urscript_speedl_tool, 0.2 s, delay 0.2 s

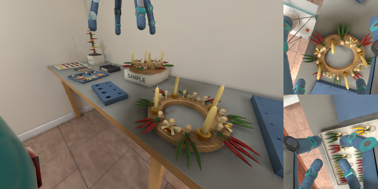R 426 -11 -71, -1 100 -1, 98 1 -18, 40, tips 0 -27 123, 26 0 123, 0 27 123, -27 0 123. L -35 -32 269, -1 100 0, -48 0 88, 126, tips 0 73 123, 72 0 123, 0 -73 123, -72 0 123. Base. Head 38 29. Camera 233, 0 48 88, 100 0 0

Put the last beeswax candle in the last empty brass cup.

halt
